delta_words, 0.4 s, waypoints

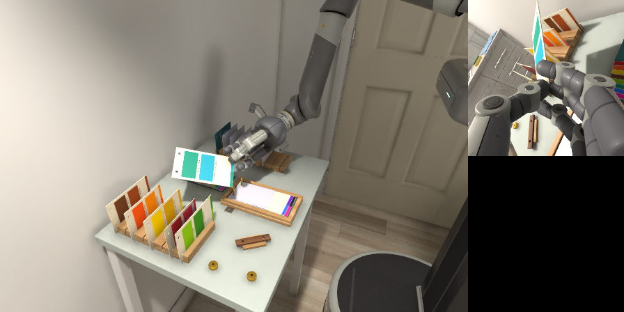R -1 457 724, -78 34 -52, -12 74 66, 0, tips 0 -6 175, 30 -3 174, 0 12 179, -30 -3 173. Base. Camera 599, 0 53 85, 100 1 0

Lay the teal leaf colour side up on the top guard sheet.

R right 83 down 26 near 14 tipnear 17 cw 11 tipright 9t500515492i500499500m500479492r500499500 B500500500
